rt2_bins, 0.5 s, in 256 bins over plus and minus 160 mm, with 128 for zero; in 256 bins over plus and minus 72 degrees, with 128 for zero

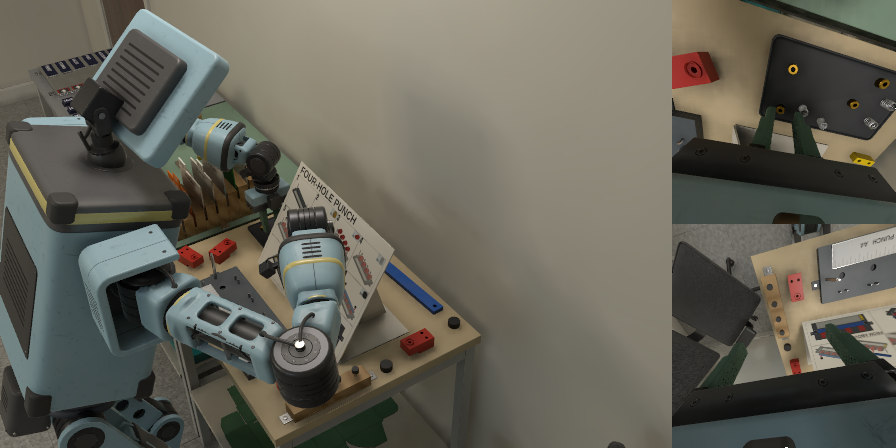R 341 -295 241, 0 0 -100, 1 100 0, 110. L 506 233 54, 0 -2 -100, 100 1 0, 25. Base. Camera -168 -1279 1280, 40 69 -60, 85 -53 -4

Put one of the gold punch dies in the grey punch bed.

0 128 128 128 128 128 128 0 125 123 105 129 127 127 197 128 128 128
